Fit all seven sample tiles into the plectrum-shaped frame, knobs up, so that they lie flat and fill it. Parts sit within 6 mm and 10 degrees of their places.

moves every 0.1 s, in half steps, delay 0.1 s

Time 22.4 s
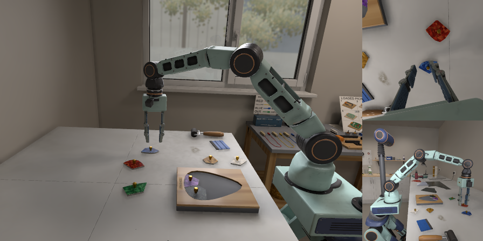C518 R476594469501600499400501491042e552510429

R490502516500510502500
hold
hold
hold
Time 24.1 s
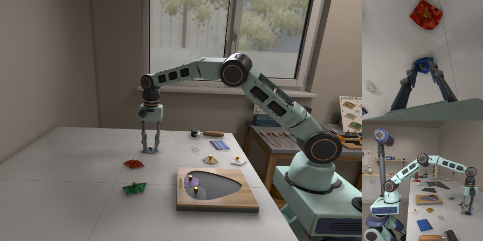C518 R472607474500600500400500502031e547517432

hold
hold
R500494500
R500484500
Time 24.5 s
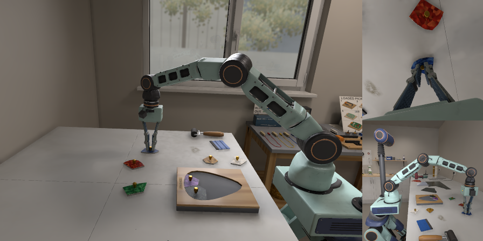C518 R472607474500600500400500502011e547517432

R502462500500498500500
R505442495500492500500
R514436486500474500500
R526444472500454500500
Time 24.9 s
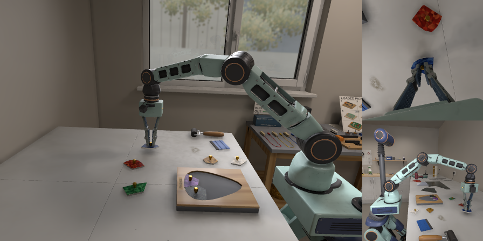C518 R473600473500600500400500499011e549514432

R538466458502432500500
R547484448502418500500
R548494444500412500500
R550498444500410500500
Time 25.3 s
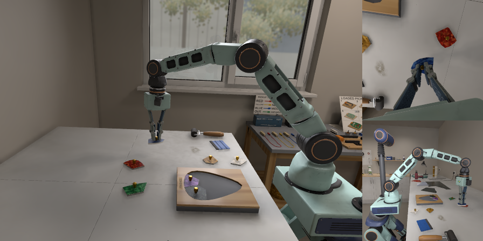C518 R481592465499600501412500453010e559503428

R550500446500408498500
R548500446500410498500
R548500446500410500500
R550498446500410500500
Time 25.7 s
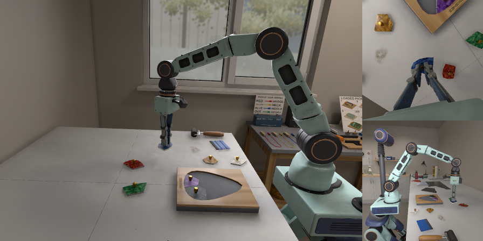C518 R491591453500600500462500407010e571494425

R550498446500410500500
R550500444502408498500
R552500443502408498500
R552498443500408500500
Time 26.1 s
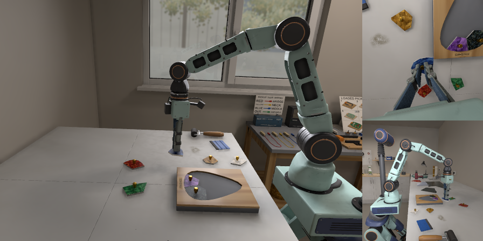C518 R503591441499600500530500405010e582488422

R550498446498410500500
R548500446500410498500
R546502446500412498500
R545506451500418498500
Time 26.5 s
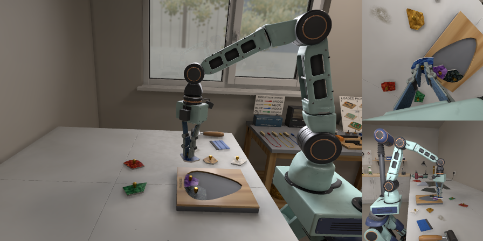C518 R514591428499600500585501447010e594484419

R536518460500434500500
R522530474500458500500
R512534486500476498500
R506528497
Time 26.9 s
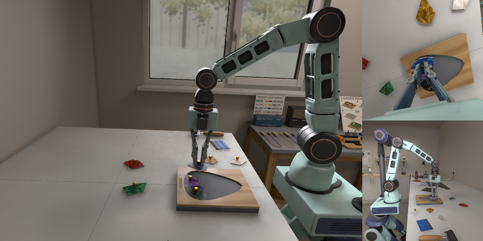C518 R522595420500600500600500494010e599483417

R500516500
R500506500
hold
hold
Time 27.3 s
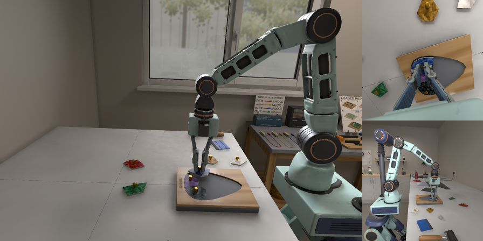C518 R522599419501600500600499497010e597483418

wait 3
R500502502
R498504502
R498508502
R498510500
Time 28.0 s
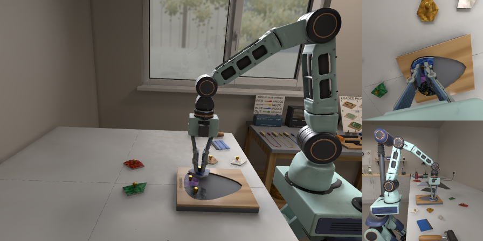C518 R522600419500600500600500497010e597483418

R500510500
R500508500
R498506502
R497506505500498502500
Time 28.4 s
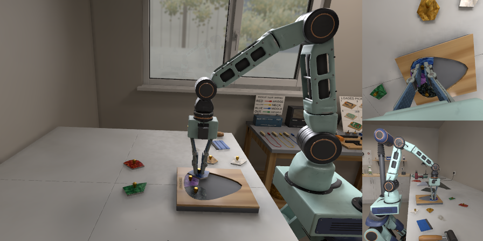C518 R522602419500600500600500497010e596484418

R496506503
R498504502500500500500
R498504502
hold
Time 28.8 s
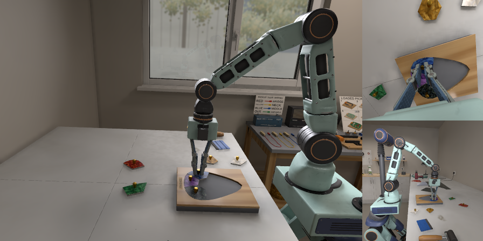C518 R522603420500600500600500498010e595484418

hold
R500502502500500502519
R500500502
hold
